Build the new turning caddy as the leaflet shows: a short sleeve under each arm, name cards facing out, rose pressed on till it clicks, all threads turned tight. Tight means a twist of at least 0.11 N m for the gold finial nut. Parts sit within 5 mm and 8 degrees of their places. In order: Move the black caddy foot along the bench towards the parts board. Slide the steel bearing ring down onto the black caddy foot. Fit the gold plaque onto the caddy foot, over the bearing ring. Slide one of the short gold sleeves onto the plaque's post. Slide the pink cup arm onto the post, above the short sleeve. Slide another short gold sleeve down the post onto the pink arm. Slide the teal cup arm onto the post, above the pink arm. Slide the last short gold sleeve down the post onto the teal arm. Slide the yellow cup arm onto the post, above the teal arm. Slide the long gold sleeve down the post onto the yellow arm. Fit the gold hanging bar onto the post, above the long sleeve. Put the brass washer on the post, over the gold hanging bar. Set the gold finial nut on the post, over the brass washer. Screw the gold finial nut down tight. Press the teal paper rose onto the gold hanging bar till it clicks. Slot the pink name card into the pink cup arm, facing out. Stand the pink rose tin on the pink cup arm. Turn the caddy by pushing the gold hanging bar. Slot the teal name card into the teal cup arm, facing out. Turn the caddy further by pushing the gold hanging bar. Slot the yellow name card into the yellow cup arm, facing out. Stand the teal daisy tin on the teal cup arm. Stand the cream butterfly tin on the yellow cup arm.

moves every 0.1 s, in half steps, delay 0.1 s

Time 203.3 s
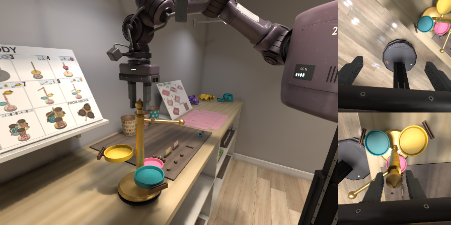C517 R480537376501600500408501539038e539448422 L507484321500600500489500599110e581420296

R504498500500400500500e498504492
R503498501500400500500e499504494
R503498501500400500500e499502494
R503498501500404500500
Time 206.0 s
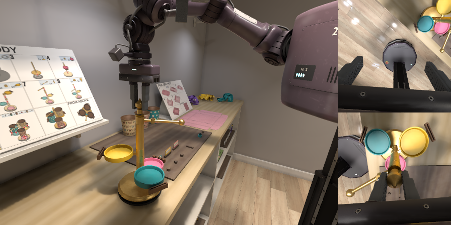C517 R480537376500600500414500551025e536453424 L507484321500600500489500599110e581420296

R503504501500600500500e495508496
R503504501500602500500e496506493
R503504501500602500500e496506493
R503504501500602500500e496506493
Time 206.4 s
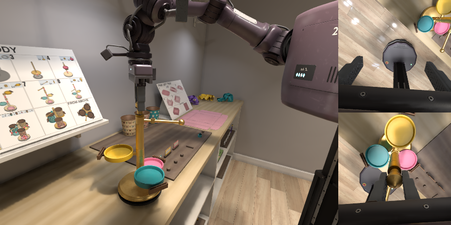C517 R480537376500600500474500596025e537453425 L507484321500600500489500599110e581420296

R503504501500602500500e496504493
R503504501500602500500e496504493
R503504501500602500500e498502492
R503504501500602500500
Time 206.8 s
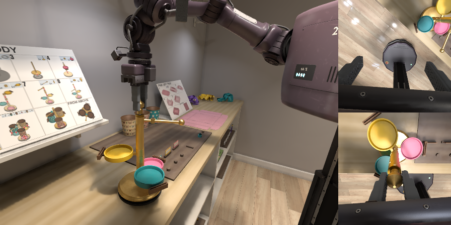C517 R480537376500600499549501587025e537453425 L507484321500600500489500599110e581420296

R503504501500600500500e496506493
R503504501499602498500e497500488
R503504501500602500500
R503504501502602499500e498506492
